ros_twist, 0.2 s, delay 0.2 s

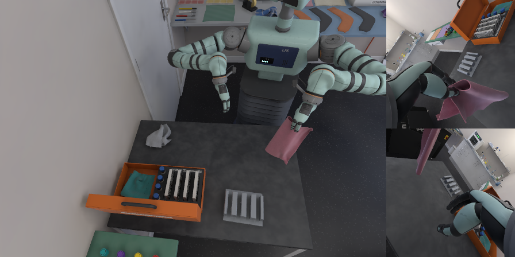R 425 -180 221, 0 0 -100, 88 47 0, 36, tips 13 15 104, 18 64 105, 4 64 105. L 530 117 295, 0 0 -100, -98 22 0, 0, tips 12 -32 105, 18 -42 105, 3 -40 106. Base. Camera 1116 -37 1010, -54 -25 -80, -32 94 -8

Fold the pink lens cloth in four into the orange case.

right_twist: {linear: {x: 0.000, y: 0.000, z: 0.000}, angular: {x: 0.00, y: 0.00, z: 0.00}}
right_gripper: {position: 0.036}
right_thumb: {thumb_x: 0.000, thumb_y: 0.000, thumb_z: 0.000}
right_index: {index_x: 0.000, index_y: 0.000, index_z: 0.000}
right_middle: {middle_x: 0.000, middle_y: 0.000, middle_z: 0.000}
left_twist: {linear: {x: -0.013, y: 0.042, z: 0.017}, angular: {x: -0.01, y: 0.00, z: 0.61}}
left_gripper: {position: 0.000}
left_thumb: {thumb_x: 0.000, thumb_y: 0.000, thumb_z: 0.000}
left_index: {index_x: 0.000, index_y: 0.000, index_z: 0.000}
left_middle: {middle_x: 0.000, middle_y: 0.000, middle_z: 0.000}
cmd_vel: {linear: {x: 0.000, y: 0.000}, angular: {z: 0.00}}
